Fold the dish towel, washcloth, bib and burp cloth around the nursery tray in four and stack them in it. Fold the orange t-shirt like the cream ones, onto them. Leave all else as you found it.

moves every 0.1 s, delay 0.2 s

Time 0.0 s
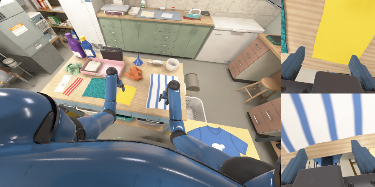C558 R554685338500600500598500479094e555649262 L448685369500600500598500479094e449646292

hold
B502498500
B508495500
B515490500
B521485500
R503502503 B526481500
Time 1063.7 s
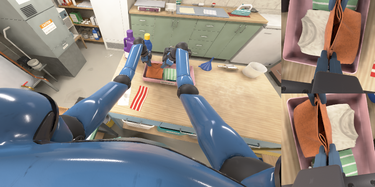C558 R546646405466591526520480596008e561605311 L521646410541590510480520404007e474607329

R500501501 L501501501
R501502503501500500500 L501502503501500500500
R501503505 L501503504
R501504505501500499500 L501504505501500500500
R501503505502500499500 L501503506502500500500
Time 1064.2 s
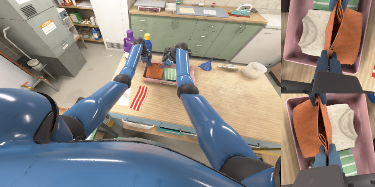C558 R547647406466590527520479596008e561604312 L521647412541590511480521404007e474606330

R501504506 L501503506502500500500
R501504506502500500500 L501504506502500499500
R502504506 L501505506502500499500
R502506506502500500500 L501505506502500500500
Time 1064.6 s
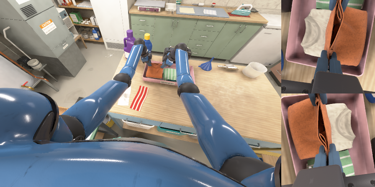C558 R547649409467590529520477595008e561602312 L522649414542590513480523405007e474605330

R501505506503500499500 L502505506502500500500
R501505506503501499500 L502505505502500499500
R501505505503501499500 L501505505503500499500
R501504505503500499500 L500505505504500500500
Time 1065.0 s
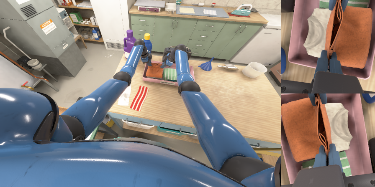C558 R548651411468589532520474594008e561601313 L523651417542589515480526406007e474603331

R501505505503500500500 L501505505504500500500
R501505505503500500500 L501505505503500499500
R501505504503500499500 L501505504503500499500
R501504503503500499500 L501504503503500499500
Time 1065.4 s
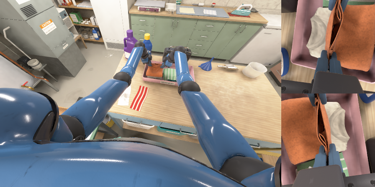C558 R548654414469588536520469593008e561601313 L523654419543588520480531407007e474604331

R501504502503500499500 L501504502503500499500
R501503503 L500503502
R500503502502500500500 L500503502502499500500
hold
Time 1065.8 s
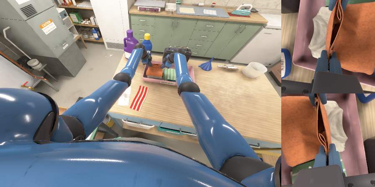C558 R549656415470587539520465592008e561602313 L523656421544587524480535408007e474605330

L500501500500500500500
hold
hold
hold
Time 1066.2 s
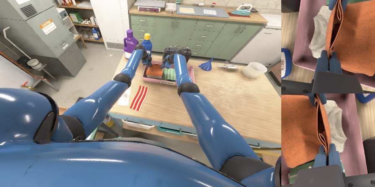C558 R549656416470586541520464591008e561603312 L523656421544586525481536409007e474605330

R500499500500500500510 L500500499500500500511
hold
hold
hold
L500499500
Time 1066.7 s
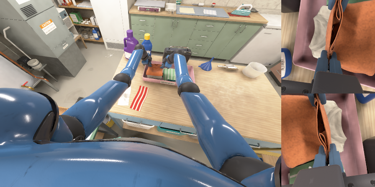C558 R549656416470586541520464591018e561603312 L523656421544586525481536409007e474605330

hold
hold
hold
hold
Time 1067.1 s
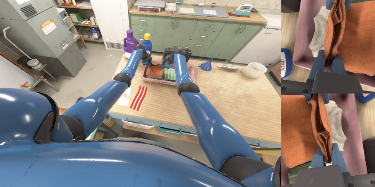C558 R549656416470586541520464591018e561603312 L523656421544586525481536409018e474605330

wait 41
R500500499500500500510 L500499499500500500510
R500499499
L500499500
hold
R500499501501500500513 L500499500500500500505
R500498502 L500498501501500500500
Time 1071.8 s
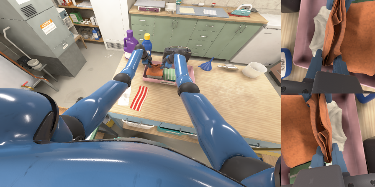C558 R549656416470586540520464591028e561603312 L523656421544586525481536409028e474605330

R500498502501500499504 L501497502502500500505
R501497503502500499500 L501498503502500499500
R501497503502500500506 L501497504502500499505
R501497504502500500500 L500496504502500500500
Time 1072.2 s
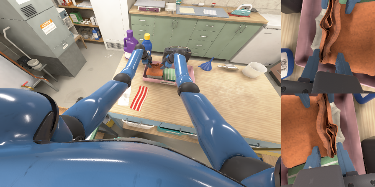C558 R549655417470585543519462590041e561603312 L524655422545585527481538410041e474605330

R501497505503500499505 L501497504502500500506
R501497504 L501497504503500499500
R500497504502500500506 L501497504503500499505
R501496504503500500500 L501497504502500500500
